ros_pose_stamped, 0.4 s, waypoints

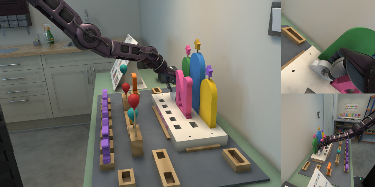R 607 -299 93, 9 -4 -100, 90 -43 9, 8, tips 13 25 104, 13 52 106, 6 38 53, -8 36 47, -19 35 43. Base. Camera -62 -1059 463, 51 79 -36, 83 -56 -6
pose: {position: {x: 0.6068, y: -0.2992, z: 0.0932}, orientation: {x: 0.845, y: 0.532, z: 0.026, w: 0.040}}
gripper: {position: 0.0075}
thumb: {thumb_x: 0.0135, thumb_y: 0.0248, thumb_z: 0.1042}
index: {index_x: 0.0133, index_y: 0.0522, index_z: 0.1058}
middle: {middle_x: 0.0058, middle_y: 0.0377, middle_z: 0.0528}
ring: {ring_x: -0.0083, ring_y: 0.0358, ring_z: 0.0474}
little: {little_x: -0.0186, little_y: 0.0354, little_z: 0.0429}
base: {forward: 0.0000, left: 0.0000, turn_left: 0.000}

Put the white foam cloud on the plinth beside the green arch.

pose: {position: {x: 0.6059, y: -0.2988, z: 0.0905}, orientation: {x: 0.845, y: 0.532, z: 0.025, w: 0.039}}
gripper: {position: 0.0000}
thumb: {thumb_x: 0.0148, thumb_y: 0.0368, thumb_z: 0.1006}
index: {index_x: 0.0150, index_y: 0.0402, index_z: 0.1021}
middle: {middle_x: 0.0058, middle_y: 0.0377, middle_z: 0.0527}
ring: {ring_x: -0.0083, ring_y: 0.0351, ring_z: 0.0477}
little: {little_x: -0.0184, little_y: 0.0355, little_z: 0.0429}
